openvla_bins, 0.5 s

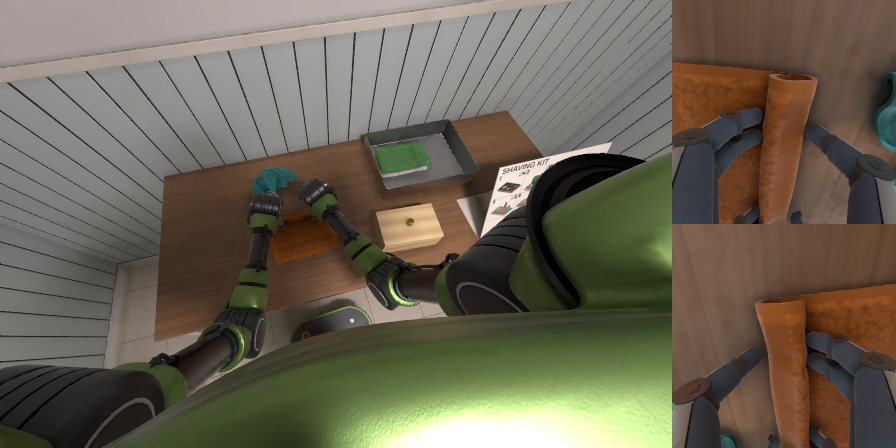R -89 -61 969, -1 42 91, 30 87 -40, 43, tips 0 -30 146, 12 30 146, -12 30 146. L -228 -20 949, 0 42 91, -31 -87 40, 42, tips 0 30 145, 12 -29 146, -12 -29 146. Base. Camera 875, 0 -43 -90

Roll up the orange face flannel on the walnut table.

128 127 131 96 137 124 87 128 128 128 128 128 128 128 128 128 128 127 131 96 137 124 87 128 128 128 128 128 128 128 128 128 128 128 128
